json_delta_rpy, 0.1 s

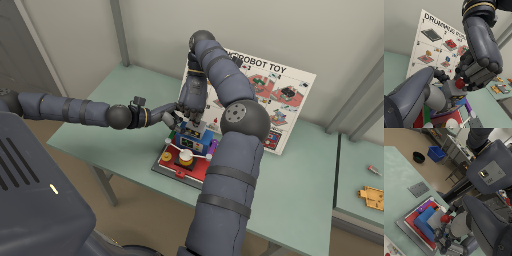R 534 -53 973, -2 2 -100, -97 -26 1, 10, tips 15 30 124, 16 64 125, 7 45 62, -10 42 56, -22 42 51. L 532 -35 932, 2 -91 -42, -100 -2 0, 38, tips 15 -22 124, 24 -75 126, 7 -75 125, -10 -42 57, -22 -41 52. Base. Camera 65 -207 1591, 56 20 -80, 40 -92 5

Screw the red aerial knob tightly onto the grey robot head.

{"right": {"position": {"x": -0.8, "y": -0.4, "z": -2.1}, "grip": 0.00}, "left": {"grip": 0.24}}
